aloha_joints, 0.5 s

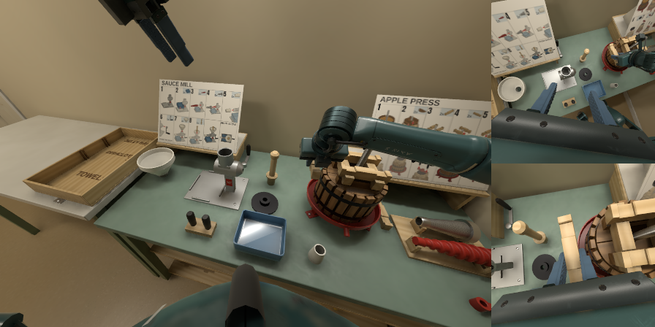R joints 88 48 -87 112 -120 88 74, 522 -221 229, 48 -16 -86, -20 -98 7, 23. L joints 118 37 -73 82 -74 95 8, 502 136 522, 35 -35 -87, -71 -70 0, 60. Torso joints 365. Base. Head 0 40. Camera 115 0 564, 77 0 -64, 0 -100 0
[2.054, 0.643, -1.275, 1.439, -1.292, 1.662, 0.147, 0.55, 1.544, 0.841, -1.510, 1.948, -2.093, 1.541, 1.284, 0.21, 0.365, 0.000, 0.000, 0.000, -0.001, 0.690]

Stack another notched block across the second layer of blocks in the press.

[2.053, 0.643, -1.276, 1.442, -1.293, 1.661, 0.148, 0.55, 1.725, 1.049, -1.374, 1.986, -1.859, 1.660, 1.108, 0.00, 0.366, 0.000, 0.000, 0.000, -0.004, 0.690]
